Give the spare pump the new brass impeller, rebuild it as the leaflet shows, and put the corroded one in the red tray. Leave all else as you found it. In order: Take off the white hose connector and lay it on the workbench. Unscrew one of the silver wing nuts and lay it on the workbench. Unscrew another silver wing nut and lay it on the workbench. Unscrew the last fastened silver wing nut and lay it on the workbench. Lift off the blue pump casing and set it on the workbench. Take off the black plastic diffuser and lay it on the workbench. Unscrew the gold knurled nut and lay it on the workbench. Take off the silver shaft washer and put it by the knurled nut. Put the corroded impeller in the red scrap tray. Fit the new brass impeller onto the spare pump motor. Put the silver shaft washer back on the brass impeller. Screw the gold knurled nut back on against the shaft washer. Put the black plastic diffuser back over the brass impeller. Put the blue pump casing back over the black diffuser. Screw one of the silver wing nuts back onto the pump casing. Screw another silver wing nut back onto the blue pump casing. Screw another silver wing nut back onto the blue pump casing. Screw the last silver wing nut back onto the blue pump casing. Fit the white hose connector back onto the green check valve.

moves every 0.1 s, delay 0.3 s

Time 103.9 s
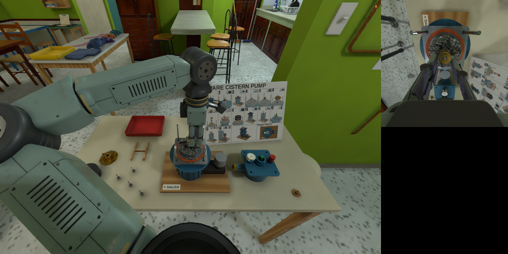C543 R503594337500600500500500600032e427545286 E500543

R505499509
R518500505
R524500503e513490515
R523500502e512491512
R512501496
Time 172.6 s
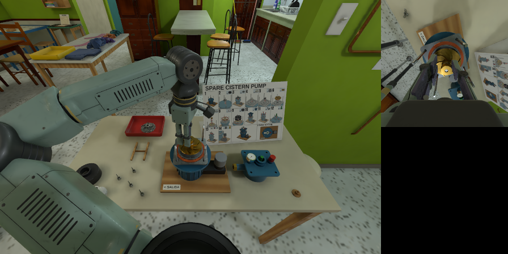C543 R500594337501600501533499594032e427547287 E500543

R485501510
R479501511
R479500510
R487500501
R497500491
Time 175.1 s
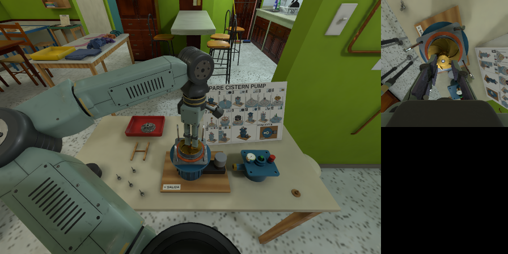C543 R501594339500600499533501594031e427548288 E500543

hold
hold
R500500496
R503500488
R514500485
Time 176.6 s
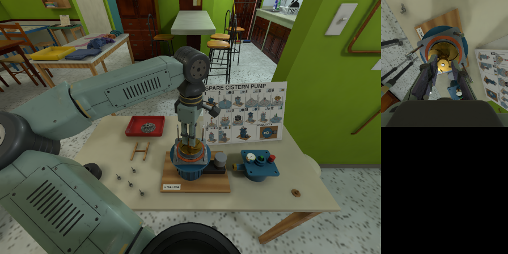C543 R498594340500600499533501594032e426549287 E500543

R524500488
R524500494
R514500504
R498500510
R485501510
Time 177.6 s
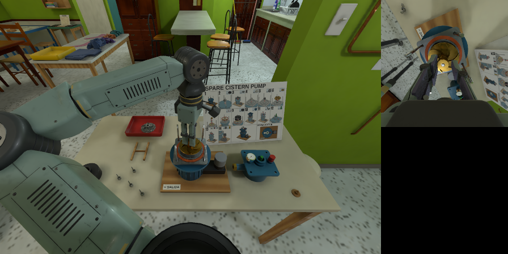C543 R498594340500600499533501594032e426549287 E500543

R524500488
R524500494e512489513
R514500504e510493512
R498500510
R485501510
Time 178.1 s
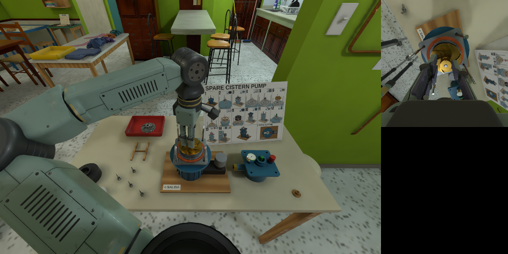C543 R503595336500600501533499594031e428546288 E500543

R479500512
R478500510
R484500502
R495500492
R512500486
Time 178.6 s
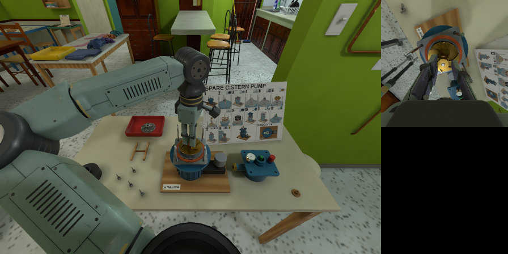C543 R499595340501600499533501594032e426548287 E500543

R523500488
R516500494
R503501501
R495501504
hold
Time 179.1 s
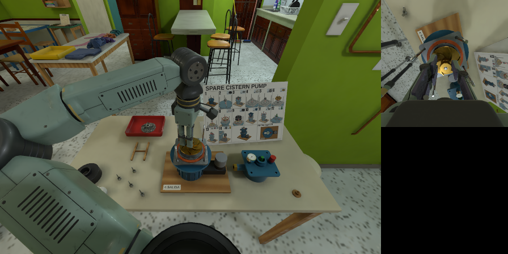C543 R501594337500600502532498595032e427547286 E500543

hold
hold
R500500500500500500483
hold
hold
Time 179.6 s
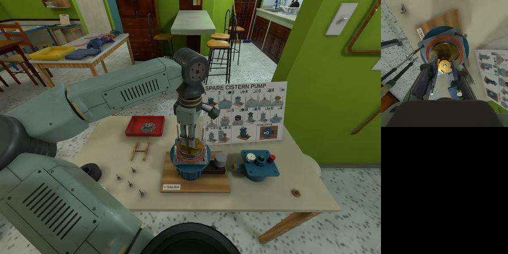C543 R500595338500600500533500594031e426548287 E500543

hold
hold
hold
hold
hold
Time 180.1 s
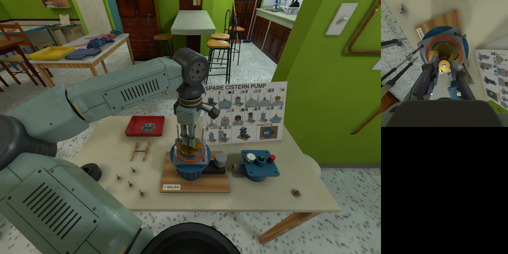C543 R500595338500600500533500594025e427548287 E500543

hold
hold
R500499499500519500500
R500499499500536500500
R499500499500528500500
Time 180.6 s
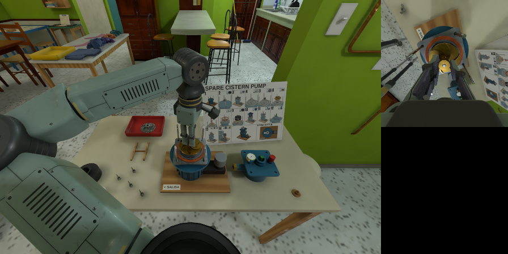C543 R500595338500600500533500594024e427548287 E500543

R499500500
R499500500500502501500
hold
R499500500500501501515
R499500500500501501512
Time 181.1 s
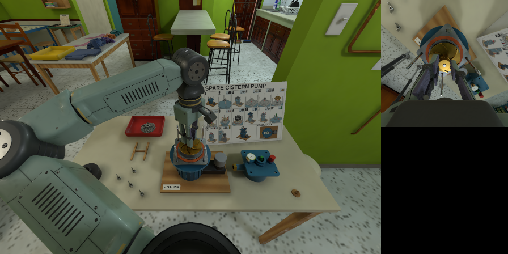C543 R500595338501600500563499578025e426553289 E500543

hold
hold
hold
hold
hold
hold
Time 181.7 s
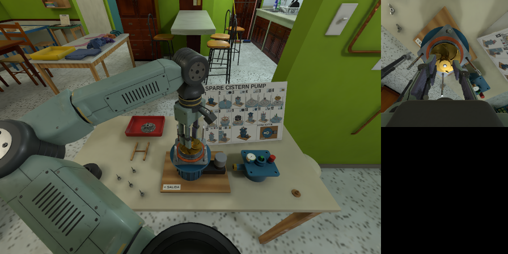C543 R500595338500600500563500577037e426553290 E500543

R500489500
R500478500
R496468500499499500500
R488466499499497500505
R469476498500494500500
R451490497500492500504e482499462
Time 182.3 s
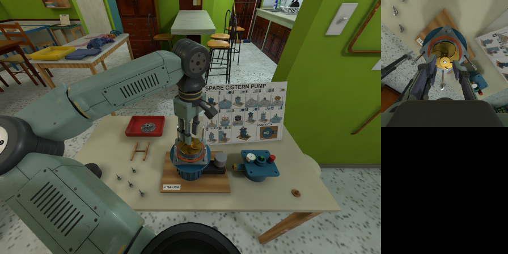C543 R499586338500600500563500578037e427549289 E500543

R439499496500491500500e479502453
R437502495500491500500e484496449
R435504495500490500500e487499451
R435506495500490501503e489506460
R436508496500490501500e494501462
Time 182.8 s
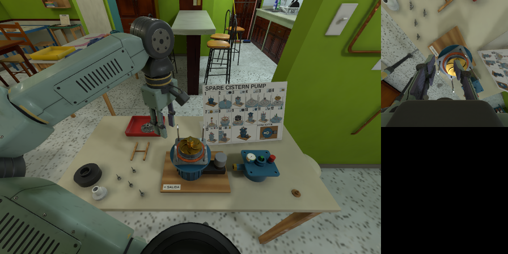C543 R474580336501600500552500586042e420547269 E500543

R438510496500491501504e498497466
R437511496500491501500e497504473
R436514496500490500500e495511479
R438519496500490500500
R441523496500490501504e497509486
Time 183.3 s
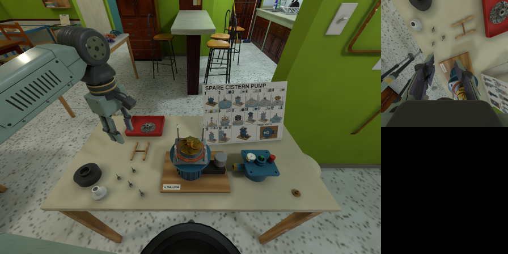C543 R439584333501600500535500594046e416549250 E500543

R443528497500490502500e498508489
R446533497500491502500e496514494
R451541497500491501500e495519496
R457548498501490501503e494525497
R469552499501491501500e495526497
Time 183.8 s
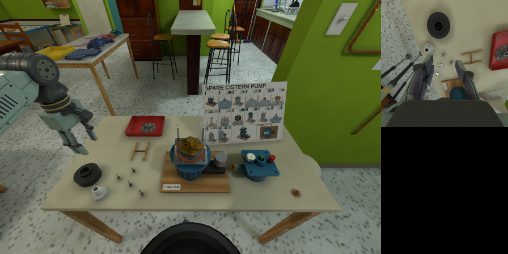C543 R407598330501600499518500598050e414556243 E500543

R479554500500491501500e496525498
R489545501500493501500e497522499
R497530501500495501500
R500516500
R501505501501499501504
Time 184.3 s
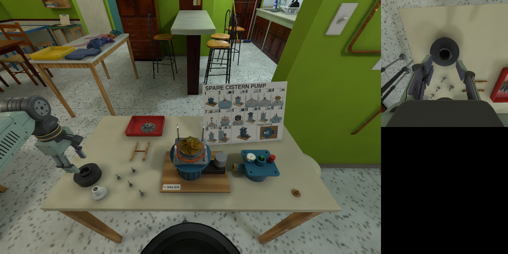C543 R392624329501600500501500600053e412569242 E500543

R501500501501500500500
hold
R500500500500500500497
hold
hold
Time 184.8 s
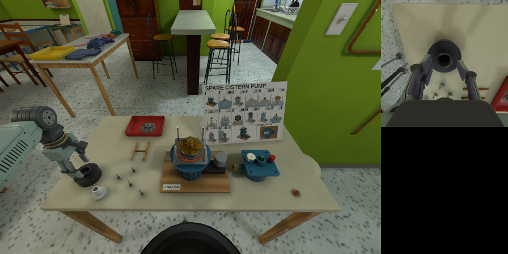C543 R391628329500600500499500600057e411571241 E500543

hold
R500507500
R501514500
R501517500
R500515500
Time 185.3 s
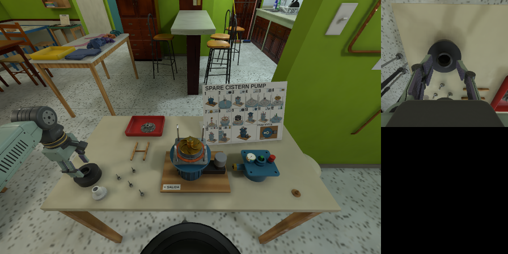C543 R391629329500600500499500600054e411571241 E500543

R500509500
hold
hold
R500500499500500500476
hold
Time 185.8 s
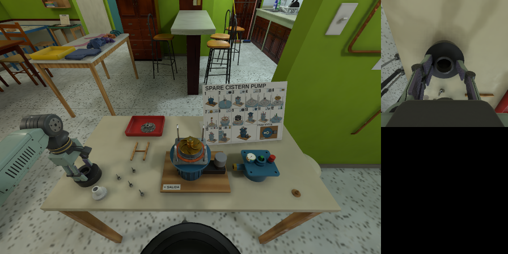C543 R392635329500600500499500600054e411574241 E500543

hold
hold
hold
hold
hold
hold
